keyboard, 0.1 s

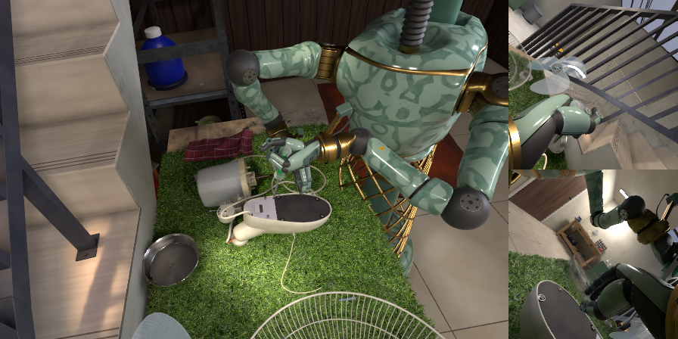R 65 598 519, 9 86 -50, 38 -49 -78, 10, tips 13 28 104, 18 51 105, 4 51 105. L -26 390 460, -89 -21 41, 45 -24 86, 0, tips 30 -57 88, 15 -31 52, 4 -31 50. Camera 740, -7 71 71, 100 10 0

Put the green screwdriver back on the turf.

R> a4 r9 w1 e1 l5 z30 thumb 0 -3 0 index 0 3 0 middle 0 1 0
